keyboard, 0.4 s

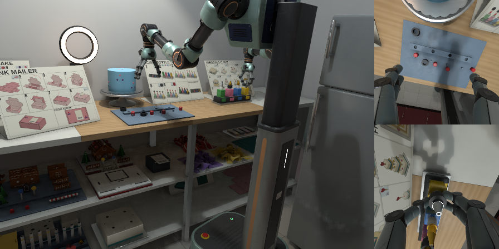R 443 339 1988, -1 100 -8, 71 -4 -70, 22, tips 0 -20 144, 12 19 146, -12 20 146. L -198 246 1525, 0 100 0, 73 0 69, 126, tips 0 75 145, 12 -74 147, -12 -74 147. Base. Camera 466, 2 32 95, 100 -6 0

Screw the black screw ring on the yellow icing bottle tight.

R> e11 x15
